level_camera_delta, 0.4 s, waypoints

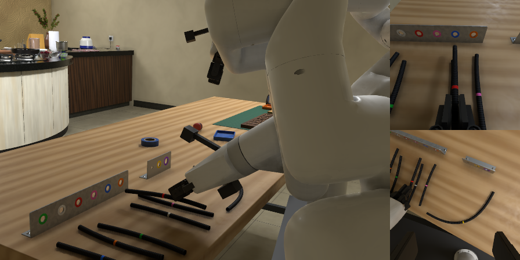R 56 112 1063, -25 95 -20, 7 23 97, 89. L -11 326 816, -72 60 35, 44 0 90, 8. Camera 1214, 1 23 97, 100 -5 0

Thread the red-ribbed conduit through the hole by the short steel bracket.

R500500500 L539503597503502505492
